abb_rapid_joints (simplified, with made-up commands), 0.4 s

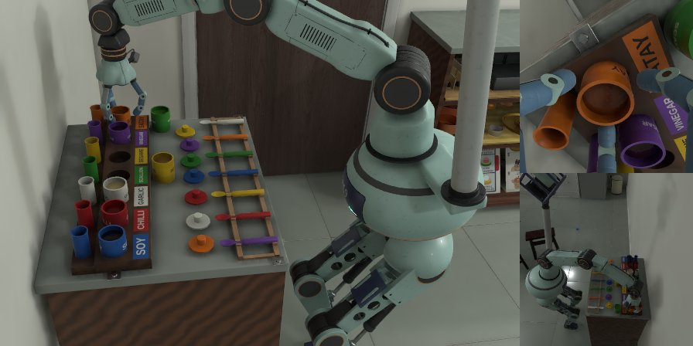R joints 24 51 50 4 69 -144, 591 -270 62, 0 0 -100, -48 88 0, 61, tips 0 -39 146, 33 19 146, -33 19 146. Torso joints 224. Base. Camera 508 1052 776, -18 -80 -57, -98 19 4
MoveAbsJ [24.1,51.3,50.2,4.4,69.3,-143.9], v10, fine, tool0;
g_MoveTo 61.1;
Set_thumb [0.0,-38.6,146.0];
Set_index [33.3,19.4,146.2];
Set_middle [-33.2,19.5,146.1];
Set_torso [223.6];
Set_base [0.0,0.0,0.0];

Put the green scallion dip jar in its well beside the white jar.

MoveAbsJ [26.0,41.4,63.7,4.9,65.8,-146.9], v150, fine, tool0;
g_MoveTo 61.6;
Set_thumb [0.0,-38.5,147.0];
Set_index [33.3,19.6,146.1];
Set_middle [-33.4,19.7,146.0];
Set_base [0.1,-0.1,0.0];
